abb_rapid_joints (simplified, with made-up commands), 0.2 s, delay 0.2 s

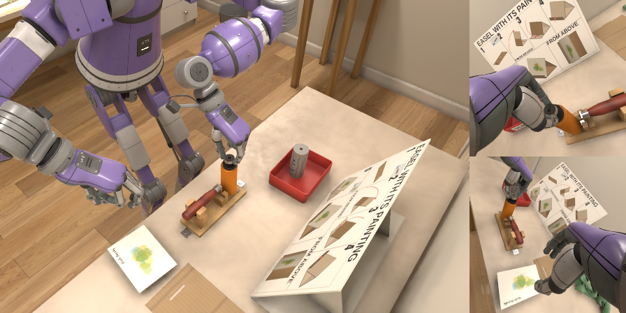R joints 34 67 9 105 91 -82 -30, 439 -370 222, 0 0 -100, 72 70 0, 51, tips 15 14 124, 24 80 125, 7 80 125, -10 40 66. L joints 111 5 -101 101 50 -93 111, 474 -86 149, 0 0 -100, -98 -21 0, 10, tips 16 -28 125, 15 -62 125, 6 -45 63, -11 -43 56. Torso joints 452. Base. Camera 887 -520 803, -46 50 -74, 72 69 2
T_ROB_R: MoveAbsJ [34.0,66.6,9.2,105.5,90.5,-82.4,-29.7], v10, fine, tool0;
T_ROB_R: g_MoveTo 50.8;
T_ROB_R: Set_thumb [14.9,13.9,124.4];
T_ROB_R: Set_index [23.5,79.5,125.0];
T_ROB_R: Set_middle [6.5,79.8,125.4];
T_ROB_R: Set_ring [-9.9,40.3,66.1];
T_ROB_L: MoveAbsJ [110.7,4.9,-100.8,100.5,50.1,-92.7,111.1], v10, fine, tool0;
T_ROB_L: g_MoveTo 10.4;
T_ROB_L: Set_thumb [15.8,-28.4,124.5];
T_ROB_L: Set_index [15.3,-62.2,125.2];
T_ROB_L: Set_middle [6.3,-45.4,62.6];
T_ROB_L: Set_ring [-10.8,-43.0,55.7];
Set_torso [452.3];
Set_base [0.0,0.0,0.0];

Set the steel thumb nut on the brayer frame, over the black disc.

T_ROB_R: MoveAbsJ [33.9,66.5,9.0,105.4,90.3,-82.3,-29.7], v10, fine, tool0;
T_ROB_R: g_MoveTo 50.3;
T_ROB_R: Set_ring [-9.9,40.3,65.4];
T_ROB_L: MoveAbsJ [114.0,18.6,-105.0,107.0,50.9,-56.4,67.1], v300, fine, tool0;
T_ROB_L: g_MoveTo 0.0;
T_ROB_L: Set_thumb [14.8,-42.4,120.5];
T_ROB_L: Set_index [16.7,-50.4,122.2];
T_ROB_L: Set_middle [6.2,-44.6,63.3];
Set_torso [453.4];
